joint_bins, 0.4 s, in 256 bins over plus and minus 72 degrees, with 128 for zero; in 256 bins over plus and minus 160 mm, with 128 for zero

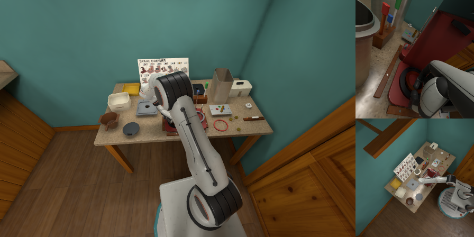R joints -15 45 85 -53 89 117, 624 40 30, 2 4 -100, -42 -91 -4, 0, tips 24 54 154, 26 80 156, 9 64 89, -14 60 80, -31 59 72. Torso joints 474. Base. Camera 17 139 785, 62 -15 -77, -24 -97 0

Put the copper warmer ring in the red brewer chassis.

126 132 124 122 134 128 0 129 128 129 128 128 128 128 128 128 128 128 128 128 128 128 128 128 128 128
